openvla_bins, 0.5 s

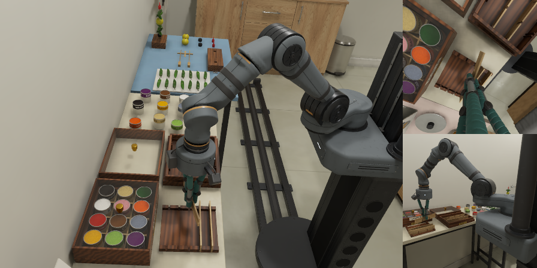R -31 185 961, -9 79 60, 24 -57 79, 9. Base. Camera 802, 7 -80 -60

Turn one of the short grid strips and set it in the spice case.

130 85 180 135 69 85 0 128 128 128
